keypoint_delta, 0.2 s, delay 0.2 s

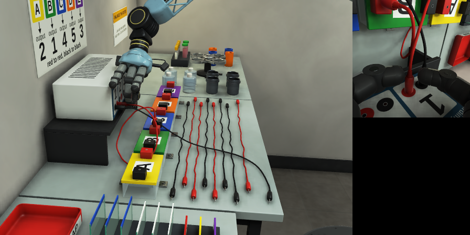R -135 402 1038, -12 78 -62, -3 -63 -78, 16, tips 0 -21 158, 30 123 159, 0 18 160, -30 125 157. Base. Camera 550, 1 39 92, 100 -2 0

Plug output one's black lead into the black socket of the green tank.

R521467504506500500495506508t500500500i500503497m500500500r500500500 B500500500
